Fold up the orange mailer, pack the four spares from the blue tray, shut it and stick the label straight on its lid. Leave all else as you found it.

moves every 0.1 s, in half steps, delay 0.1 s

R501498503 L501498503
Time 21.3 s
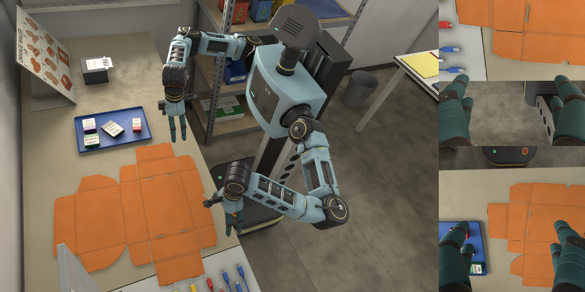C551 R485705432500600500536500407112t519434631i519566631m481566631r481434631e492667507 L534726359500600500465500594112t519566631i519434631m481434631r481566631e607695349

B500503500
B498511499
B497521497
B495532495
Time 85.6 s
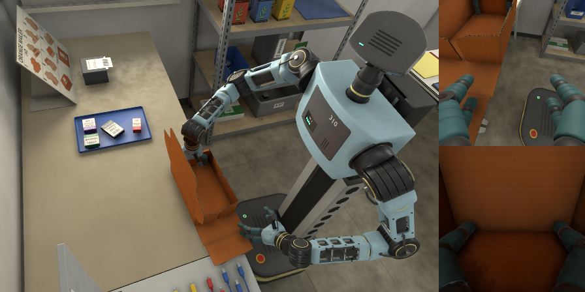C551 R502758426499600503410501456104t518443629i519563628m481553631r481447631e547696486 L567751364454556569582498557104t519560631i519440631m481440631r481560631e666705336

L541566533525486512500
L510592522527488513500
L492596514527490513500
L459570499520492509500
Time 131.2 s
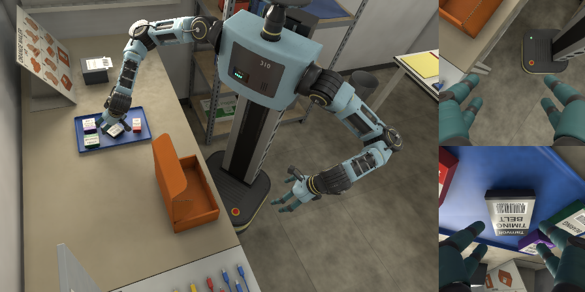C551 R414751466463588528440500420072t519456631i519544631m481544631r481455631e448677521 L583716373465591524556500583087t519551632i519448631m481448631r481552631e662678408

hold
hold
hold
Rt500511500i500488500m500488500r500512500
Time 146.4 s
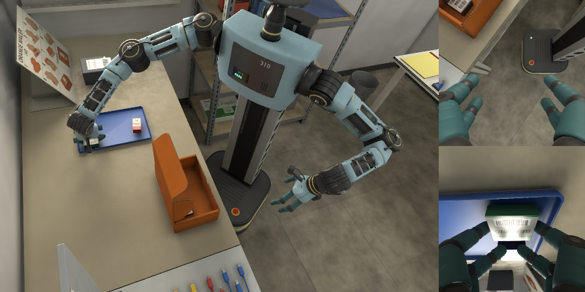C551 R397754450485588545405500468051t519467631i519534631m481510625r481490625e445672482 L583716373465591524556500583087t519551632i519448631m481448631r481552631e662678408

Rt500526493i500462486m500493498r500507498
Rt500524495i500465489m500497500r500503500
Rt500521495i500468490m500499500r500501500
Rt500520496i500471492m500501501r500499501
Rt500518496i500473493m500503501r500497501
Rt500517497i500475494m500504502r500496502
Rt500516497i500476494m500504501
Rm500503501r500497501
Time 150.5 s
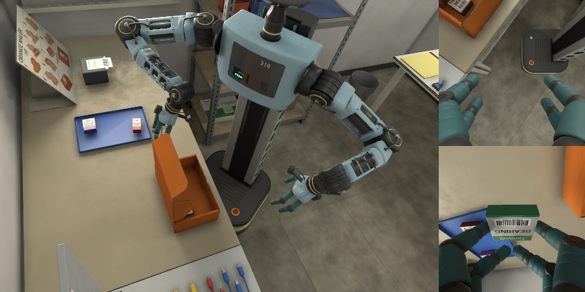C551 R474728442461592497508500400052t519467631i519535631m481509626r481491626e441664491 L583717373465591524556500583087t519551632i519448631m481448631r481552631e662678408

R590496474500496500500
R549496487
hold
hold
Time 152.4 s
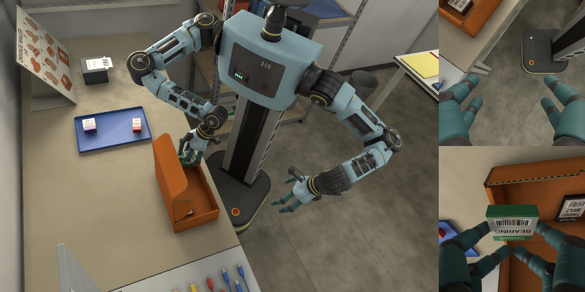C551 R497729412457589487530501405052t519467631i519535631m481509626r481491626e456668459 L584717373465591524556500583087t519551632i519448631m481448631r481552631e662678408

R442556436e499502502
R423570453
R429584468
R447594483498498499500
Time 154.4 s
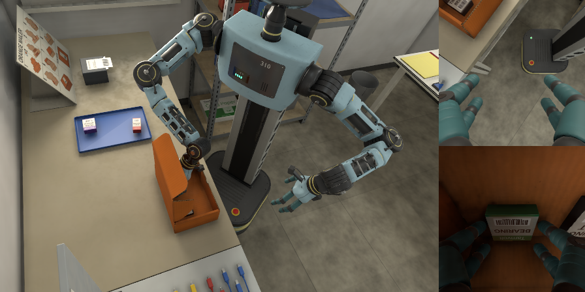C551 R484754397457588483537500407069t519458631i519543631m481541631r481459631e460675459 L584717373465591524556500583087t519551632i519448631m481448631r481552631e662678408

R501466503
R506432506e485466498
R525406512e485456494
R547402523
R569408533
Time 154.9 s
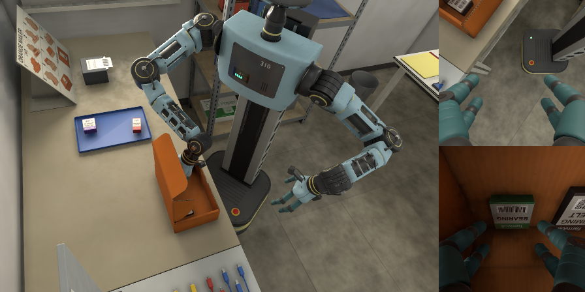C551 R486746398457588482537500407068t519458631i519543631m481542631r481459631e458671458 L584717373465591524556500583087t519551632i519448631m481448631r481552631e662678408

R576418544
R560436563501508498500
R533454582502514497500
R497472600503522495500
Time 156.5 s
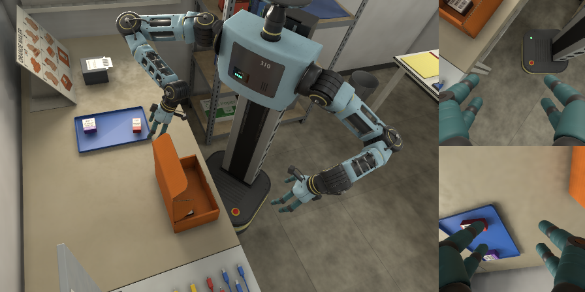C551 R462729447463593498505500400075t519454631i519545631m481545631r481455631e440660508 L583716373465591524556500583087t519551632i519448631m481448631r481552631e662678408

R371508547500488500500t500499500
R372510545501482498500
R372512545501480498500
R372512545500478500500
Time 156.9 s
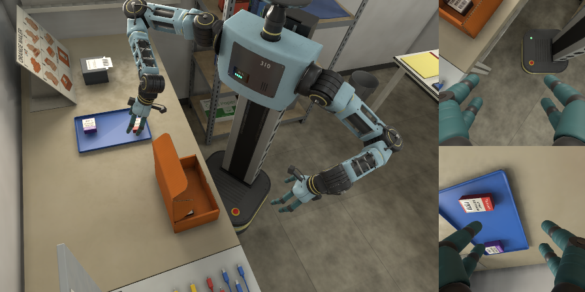C551 R441731454464593497510500400080t519452631i519548631m481548631r481452631e443655526 L583716373465591524556500583087t519551632i519448631m481448631r481552631e662678408

R370512544500478500500
R370512544500478500500
R370512544500478500500
R372514545498478499500
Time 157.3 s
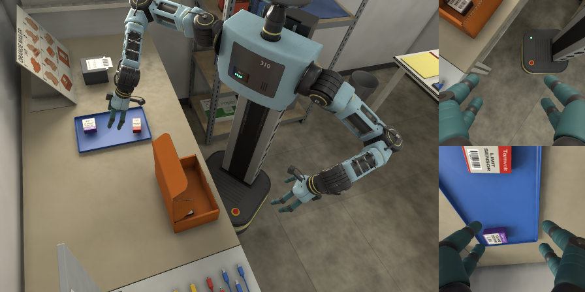C551 R420733461466594493522500402080t519452631i519548631m481548631r481452631e448652535 L583716373465591524556500583087t519551632i519448631m481448631r481552631e662678408

R379512541498480499500
R413508530500486500500
hold
R484500507
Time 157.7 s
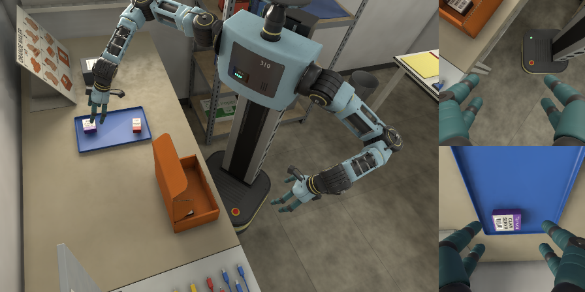C551 R401735467468594489533500406080t519452631i519548631m481548631r481452631e448652536 L583716373465591524556500583087t519551632i519448631m481448631r481552631e662678408

R497498501
hold
hold
R475522492500498500500
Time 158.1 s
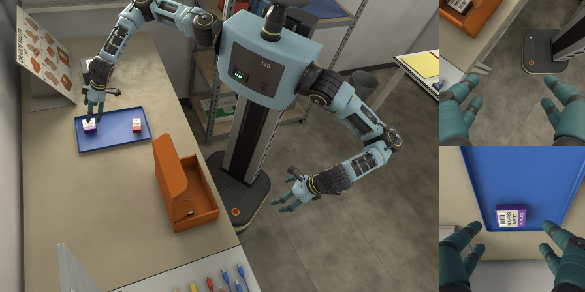C551 R398735468468594489534500406080t519452631i519548631m481548631r481452631e448652536 L583716373465591524556500583087t519551632i519448631m481448631r481552631e662678408

R449544484
R441564482
R449570484e474520441
R470572492
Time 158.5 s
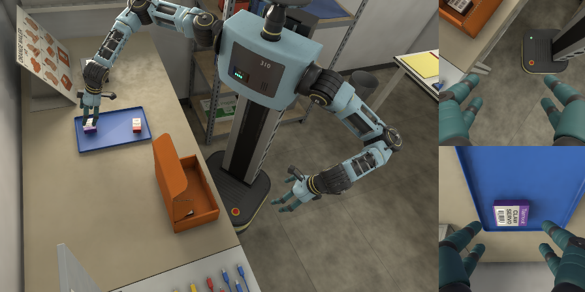C551 R392741466468594489535500406080t519452631i519548631m481548631r481452631e445654530 L583716373465591524556500583087t519551632i519448631m481448631r481552631e662678408

R486566496
R497548501
hold
hold
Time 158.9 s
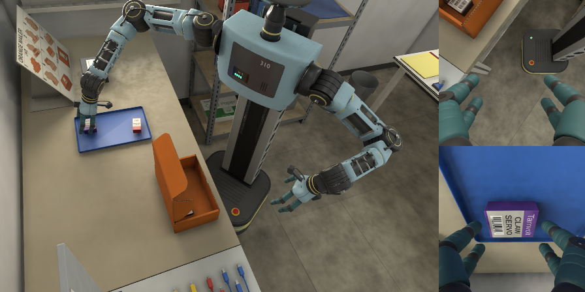C551 R388752465468594488535500406080t519452631i519548631m481548631r481452631e443657523 L583716373465591524556500583087t519551632i519448631m481448631r481552631e662678408

hold
hold
Rt500506500i500495500m500494500r500506500
Rt500512500i500489500m500488500r500512500
Rt500512500i500489500m500488500r500512500
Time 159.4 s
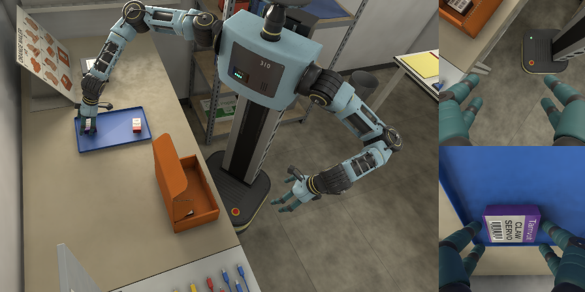C551 R388753465468594488535500406079t519453631i519548631m481548631r481452631e443658522 L583716373465591524556500583087t519551632i519448631m481448631r481552631e662678408

Rt500512500i500489500m500488500r500512500
Rt500501500i500497500m500494500r500506500
Rt500509499i500485499m500488499r500512499
Rt500518496i500470494m500475494r500525494
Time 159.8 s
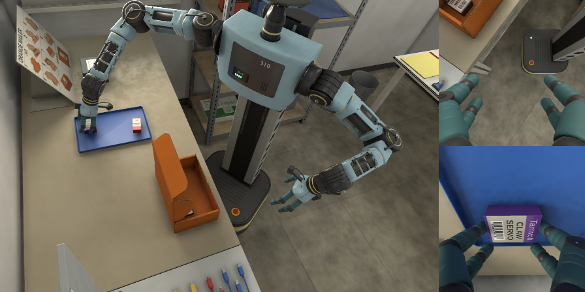C551 R388753465468594488535500406062t519462631i519540631m481534631r481466631e443658522 L583716373465591524556500583087t519551632i519448631m481448631r481552631e662678408

Rt500526493i500459488m500466488r500534488
Rm500473490r500527490
Rt500528493i500458487m500483493r500517493
Rt500524495i500463490m500499501r500501501
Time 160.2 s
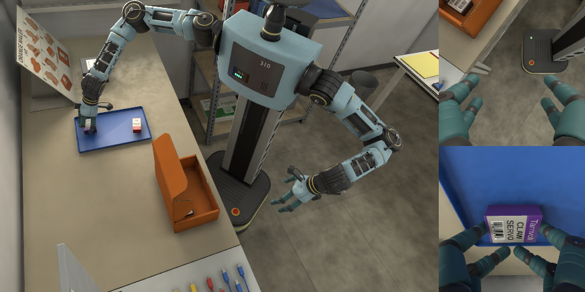C551 R388753465468594488535500406058t519465630i519539631m481506623r481494623e443658522 L583716373465591524556500583087t519551632i519448631m481448631r481552631e662678408

Rt500520497i500468493m500504503r500496503
Rt500517497i500472494m500507503r500493503
Rt500515498i500476496m500509503r500491503
Rt500514499i500478497m500509503r500490503
Ri500479497m500507502
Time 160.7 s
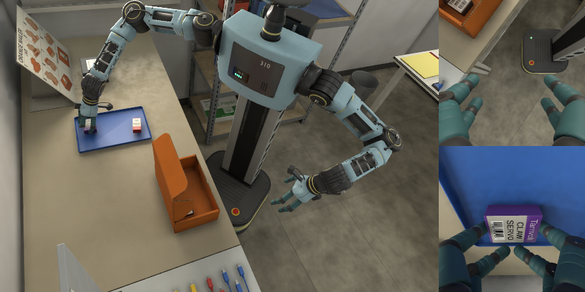C551 R388753465468594488535500406059t519464631i519539631m481512627r481489627e443658522 L583716373465591524556500583087t519551632i519448631m481448631r481552631e662678408

Rt500515498i500477496m500503501r500497501
R503498499t500517497i500474495m500498499r500503499
Rt500518496i500472494m500495498r500505498
Rm500495498r500505498
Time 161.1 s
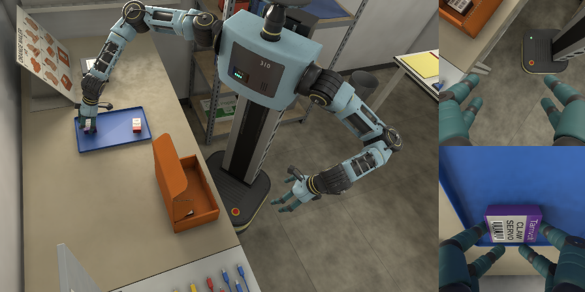C551 R388753465468594488535500406059t519464631i519539631m481517628r481483628e443658522 L583716373465591524556500583087t519551632i519448631m481448631r481552631e662678408

Rt500518497m500497499
Rt500517497i500473495m500499500r500501500
Rt500516498m500501501r500499501
Ri500474496m500502501r500498501
R502478501t500515498i500475496m500503501r500497501
R504442500i500476496
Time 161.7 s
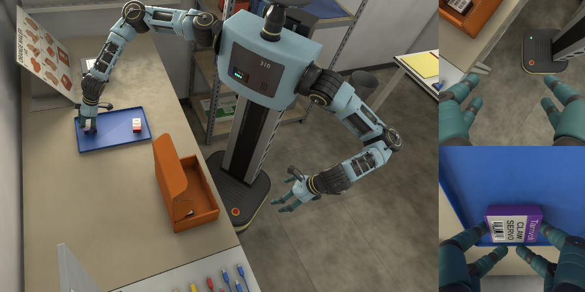C551 R388753464468594488535500406059t519464631i519540631m481514627r481487627e443658522 L583716373465591524556500583087t519551632i519448631m481448631r481552631e662678408

R521420496500502500500
R549418492500506500500i500475496
R581434485500512500500t500516498m500499500r500501500
R607452479500516500500
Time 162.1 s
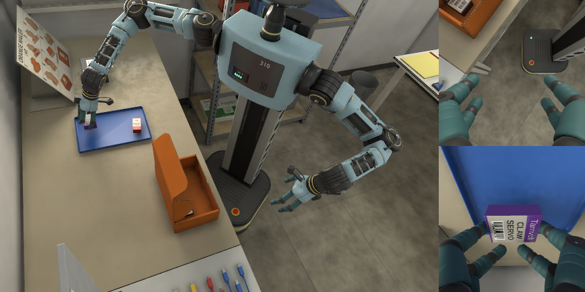C551 R391743464468594489534500406059t519464631i519540631m481516628r481484628e444655528 L583716373465591524556500583087t519551632i519448631m481448631r481552631e662678408

R625464473500518500500
R633470471500520500500
R637472471500520500500
R637472471498520499500
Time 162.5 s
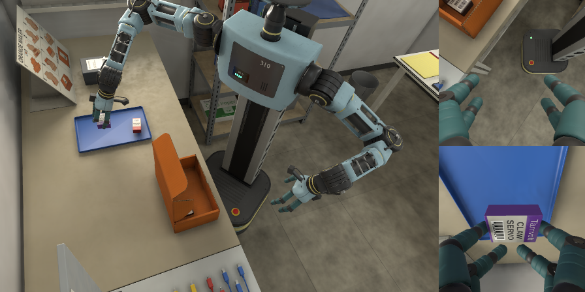C551 R412736459466594492523500403059t519465631i519540631m481515628r481486628e446653532 L583716373465591524556500583087t519551632i519448631m481448631r481552631e662678408

R638472474499520497500
R638472474501520498500t500515497i500476496m500501500r500499500
R637474471501520498500
R636476469500520500500e474510429
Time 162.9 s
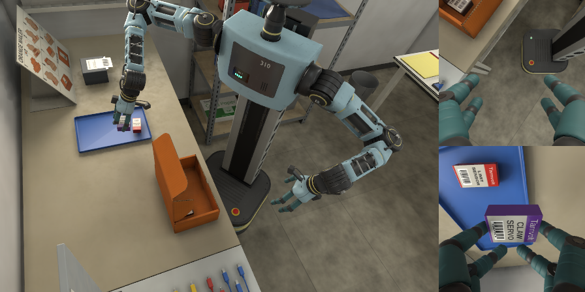C551 R431732455466594495514500401059t519465631i519540631m481515628r481486628e445654530 L583716373465591524556500583087t519551632i519448631m481448631r481552631e662678408

R637480467500516500500
R636484466500508500500
R635488463501500498500t500516498i500475496
R634492460501496498500
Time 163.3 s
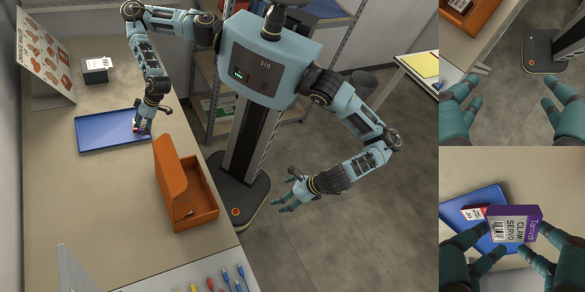C551 R453729450465594498505500400059t519465631i519540631m481515628r481485628e441656517 L583716373465591524556500583087t519551632i519448631m481448631r481552631e662678408

R634494458501494498500e499532363
R633494455500492500500e511532354
R625496445498490499500e526530353
R611496433498486499500e538528360
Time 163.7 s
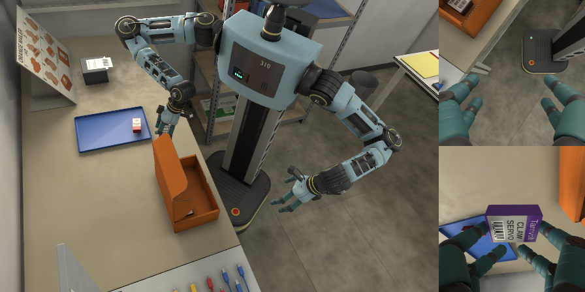C551 R475728442465594498507500400059t519465631i519540631m481515628r481485628e440661496 L583717373465591524556500583087t519551632i519448631m481448631r481552631e662678408

R593498416499482497500e545518371
R577500399499478497500
R563502384499474497500
R555502377498472499500
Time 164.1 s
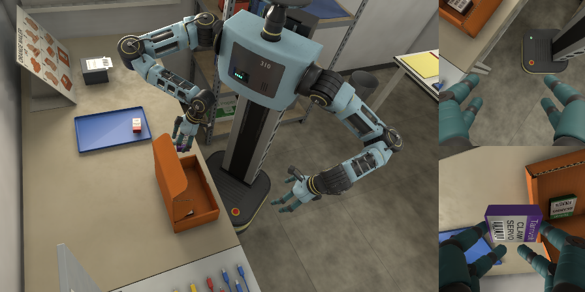C551 R491727429466594495516501401059t519465631i519540631m481515628r481485628e446665473 L584717373465591524556500583087t519551632i519448631m481448631r481552631e662678408

R552504375498472499500
R550508374498472499500
R549518376498476499500
R547534379
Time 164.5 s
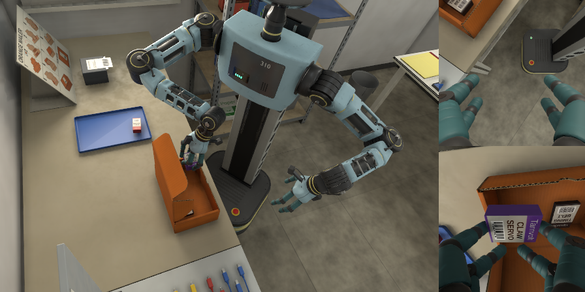C551 R500728409467594491531501405059t519465631i519540631m481515628r481485628e457666458 L584717373465591524556500583087t519551632i519448631m481448631r481552631e662678408

R546550386
R543562391e592522442
R535574409
R522588439
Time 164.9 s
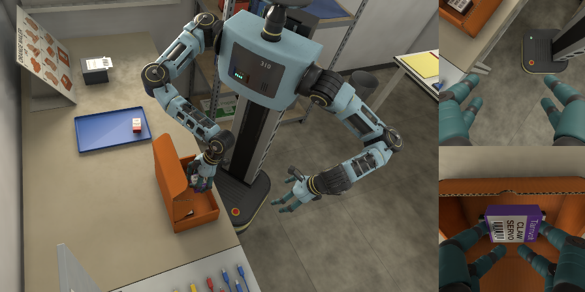C551 R509737387468594490536502407059t519465631i519540631m481515628r481485628e475670444 L584717373465591524556500583087t519551632i519448631m481448631r481552631e662678408

R509590468
R502578489
R497554498496498500500
hold
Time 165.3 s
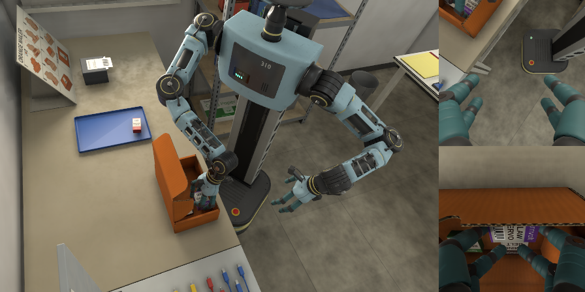C551 R512749381468594489537502407059t519465631i519540631m481515628r481485628e481675443 L584717373465591524556500583087t519551632i519448631m481448631r481552631e662678408

R496512502t500508499i500487499
Rt500501500i500501500
Rt500498500i500502500m500502500r500498500
Rt500496500i500504500m500505500r500495500
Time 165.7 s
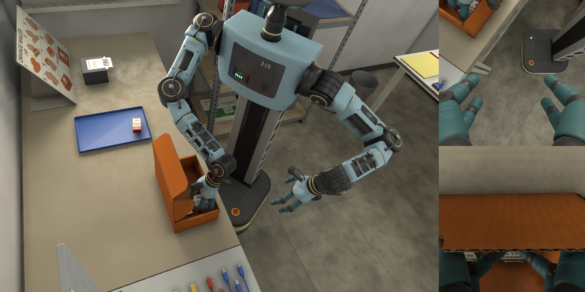C551 R511753381468594487537500407061t519464631i519542631m481515628r481485628e482677443 L584717373465591524556500583087t519551632i519448631m481448631r481552631e662678408

Rt500489500i500509500m500518502r500482502
Rt500487500i500512500m500525503r500475503
Rt500494500i500507500m500523503r500477503
Rt500500499i500500499m500516501r500484501
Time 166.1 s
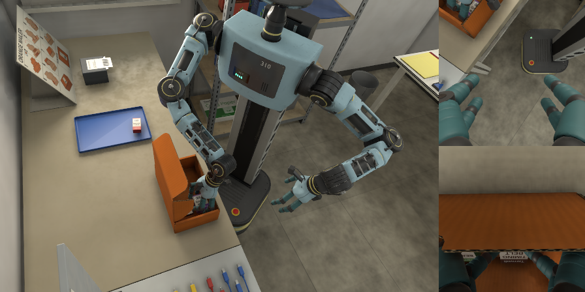C551 R511753381468594487537500407078t519455631i519549632m481529630r481471630e482677444 L584717373465591524556500583087t519551632i519448631m481448631r481552631e662678408

Ri500494499
Rt500502500i500494500m500504500r500496500
hold
hold
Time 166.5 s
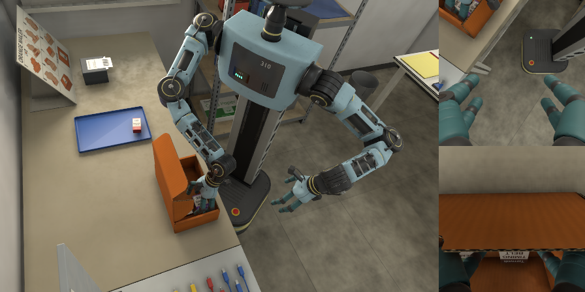C551 R511753381468594487537500407076t519455631i519547631m481544631r481456631e482677443 L584717373465591524556500583087t519551632i519448631m481448631r481552631e662678408

Ri500499500
hold
R498500503
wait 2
R498468503
R499436506
R492412521e459458504
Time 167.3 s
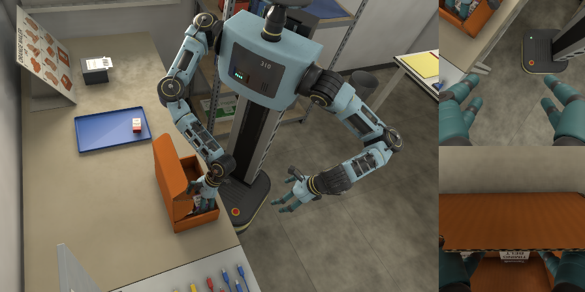C551 R511753381468594487537500407074t519455631i519545631m481545631r481455631e481677444 L584717373465591524556500583087t519551632i519448631m481448631r481552631e662678408

R485406542e445456512
R471412569e426456528
R464422590
R456436607502504501500
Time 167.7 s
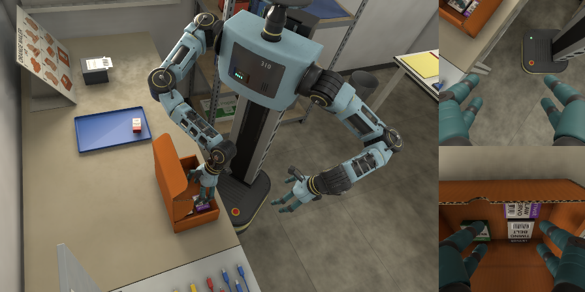C551 R508737388468594486537499407074t519455631i519545631m481545631r481455631e469668448 L584717373465591524556500583087t519551632i519448631m481448631r481552631e662678408

R454448614503508499500
R453464621503514499500
R451478624503520499500
R449488628502526501500
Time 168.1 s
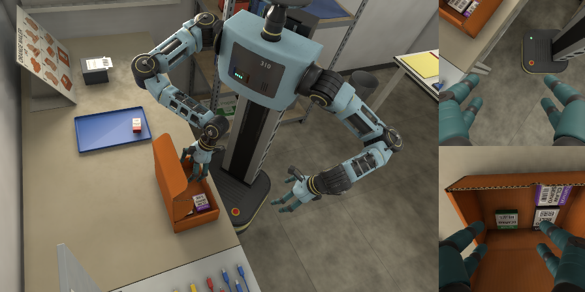C551 R502729404468594487535499406074t519455631i519545631m481545631r481455631e459666456 L584717373465591524556500583087t519551632i519448631m481448631r481552631e662678408

R449494628503528502500e440494583
R447496627503528502500
R443496622503528502500
R431498610503524499500
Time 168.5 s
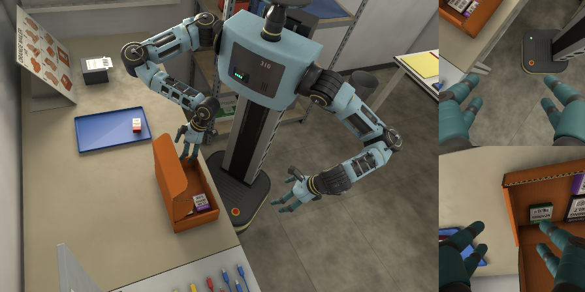C551 R493727426466594492519499402074t519455631i519545631m481545631r481455631e446665474 L584717373465591524556500583087t519551632i519448631m481448631r481552631e662678408

R417500595503520499500
R397502577503514499500
R385504562502512501500
R378504554502510501500
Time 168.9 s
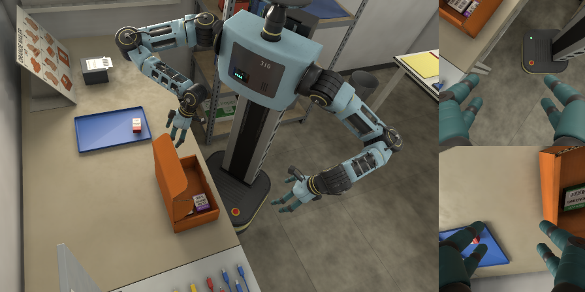C551 R479727441467594496509499400074t519455631i519545631m481545631r481455631e440662495 L584717373465591524556500583087t519551632i519448631m481448631r481552631e662678408

R378504554502508501500t500494500i500506500m500506500r500494500
R385508558
R393512567
R406520582499494502500r500497500
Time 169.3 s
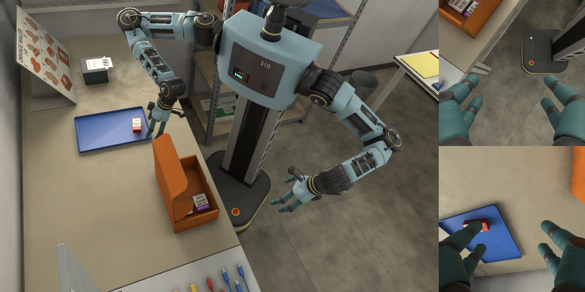C551 R461728448467594498505500400081t519451631i519549631m481548631r481452631e440658512 L583716373465591524556500583087t519551632i519448631m481448631r481552631e662678408

R417526595499488502500
R429532607499482502500
R439534608499480502500
R460526581
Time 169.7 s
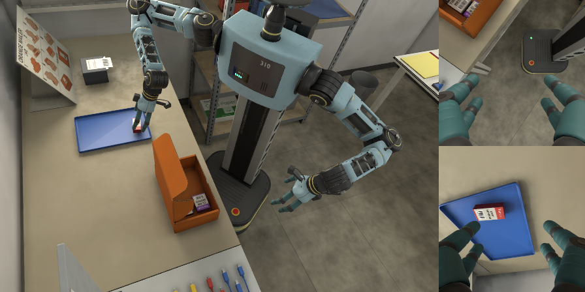C551 R447732462467594496511500401085t519449631i519551631m481550631r481449631e447654533 L583716373465591524556500583087t519551632i519448631m481448631r481552631e662678408

R477512547
R492504518502498501500
hold
hold
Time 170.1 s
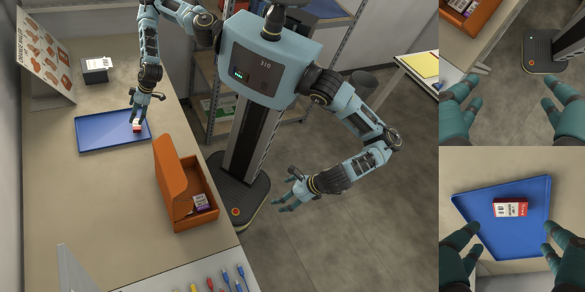C551 R441736472466594494517499401085t519449631i519551631m481550631r481449631e453650544 L583716373465591524556500583087t519551632i519448631m481448631r481552631e662678408

hold
R502498501
R500504500
R487526499
R476554498500498500500
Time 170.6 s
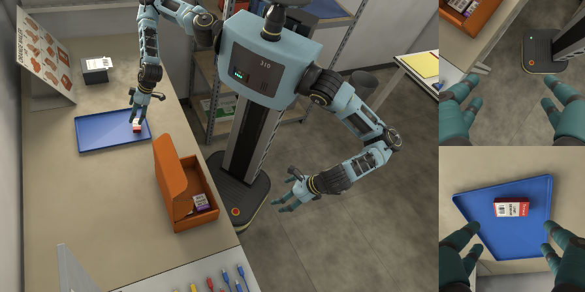C551 R441736472466594494517500401085t519449631i519551631m481550631r481449631e453650543 L583716373465591524556500583087t519551632i519448631m481448631r481552631e662678408

R473568498
R482570499
R490566501
R499562502
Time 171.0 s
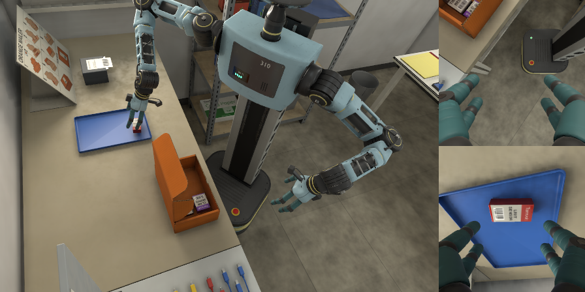C551 R437745472466594494517500402085t519449631i519551631m481550631r481449631e450652539 L583716373465591524556500583087t519551632i519448631m481448631r481552631e662678408

R502542501
hold
R501506503
R501502503
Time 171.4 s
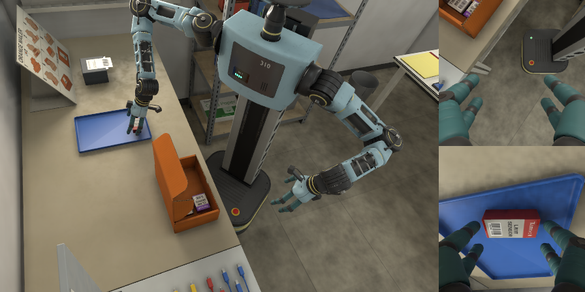C551 R437753472466594494517500402085t519449631i519551631m481550631r481449631e448655535 L583716373465591524556500583087t519551632i519448631m481448631r481552631e662678408

hold
Rt500506500i500495500m500494500r500506500
Rt500512500i500489500m500488500r500512500
Ri500489500m500488500
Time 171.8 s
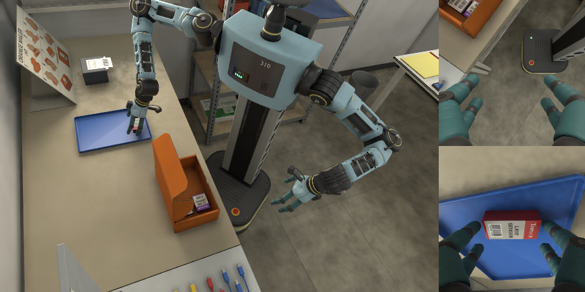C551 R437754472466594494518500402077t519454631i519547631m481546631r481453631e448655535 L583716373465591524556500583087t519551632i519448631m481448631r481552631e662678408

Rt500512500i500489500m500488500r500511500
Rt500500499i500499500m500495500r500510500
Rt500509499i500486499m500488499r500512499
Rt500518497i500470495m500475495r500525495
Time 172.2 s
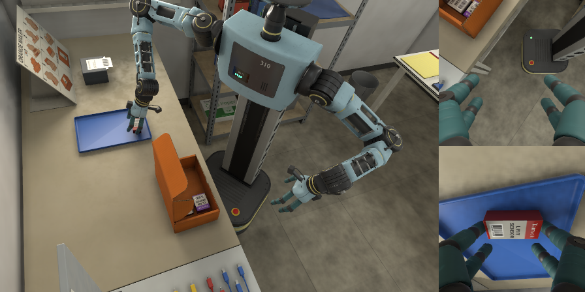C551 R437754472466594494518500402067t519460631i519543631m481537631r481464631e448655535 L583716373465591524556500583087t519551632i519448631m481448631r481552631e662678408

Rt500527494i500459489m500465489r500533489
Rt500526495r500527491
Rt500529494i500458488m500483493
Rt500523496i500465492m500501501r500498501
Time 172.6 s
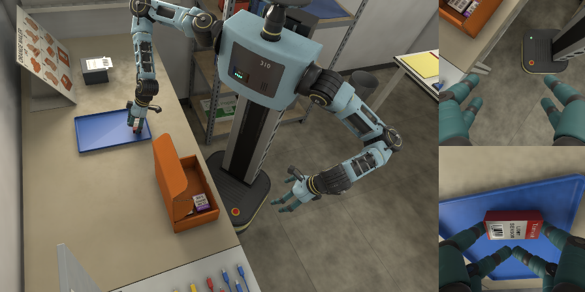C551 R437754472466594494518500402063t519462630i519542631m481506623r481493624e448655535 L583716373465591524556500583087t519551632i519448631m481448631r481552631e662678408

Rt500518498i500472496m500509505r500491505
Rt500515499i500477497m500514506r500486505
Rt500512499i500481498m500515505r500485505
Rt500511500i500483499m500512503r500488503
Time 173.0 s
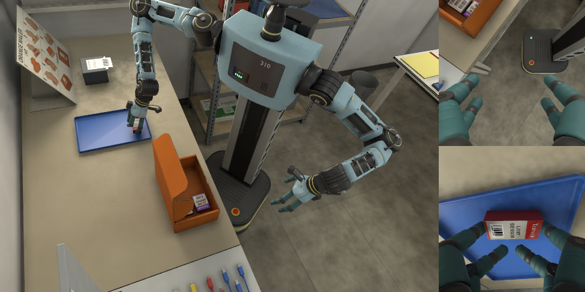C551 R437754472466594494518500402064t519462631i519542631m481515628r481484628e448655535 L583716373465591524556500583087t519551632i519448631m481448631r481552631e662678408

Rm500507501
Rt500514499i500479498m500499500r500501500
R503498499t500518497i500472495m500492497r500509497
Rt500520496i500468494m500488496r500513496
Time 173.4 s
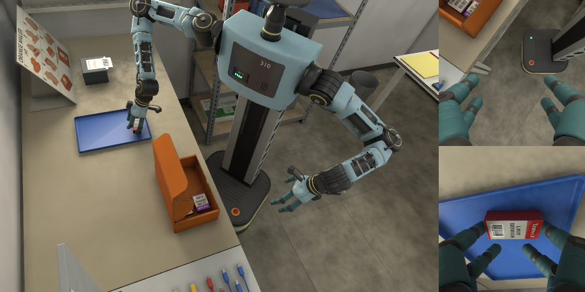C551 R437754472466594494518500402064t519462631i519542631m481522630r481477630e448655535 L583716373465591524556500583087t519551632i519448631m481448631r481552631e662678408

Ri500469495r500510497
Rt500518497i500471495m500497499r500503499
Rt500516498i500474496m500503501r500496501
Rt500513498i500477497m500507502r500492502
